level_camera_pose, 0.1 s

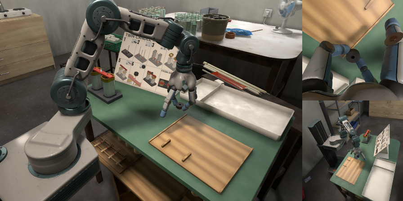R 124 483 694, 0 100 0, -66 0 75, 28, tips 0 -23 157, 100 0 155, 0 25 157, -97 0 156. Base. Camera 602, 0 55 83, 100 0 0
R531621424500600500434500575028t500500500i500500500m500500500r500500500 B500500500

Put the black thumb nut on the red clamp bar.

R520618431500600500421500561014t500507497m500488495
